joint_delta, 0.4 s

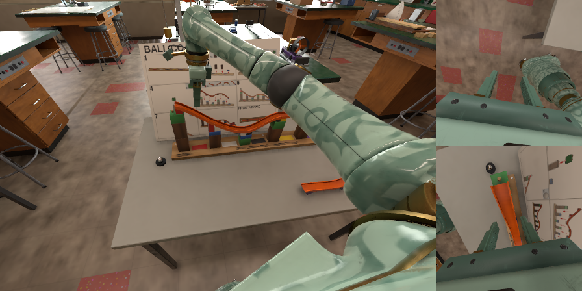R joints 93 23 -62 53 120 -129 4, 646 -227 1025, 4 9 -100, 93 -36 0, 47. L joints 83 74 -73 125 125 -114 62, 397 335 960, 1 -1 -100, -43 -90 0, 50. Torso joints 295. Base. Head -29 46. Camera 154 -37 1331, 60 -34 -72, -49 -87 0

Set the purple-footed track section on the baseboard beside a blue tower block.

R499504501506502500501500 L502499500504501498506500 B482449499
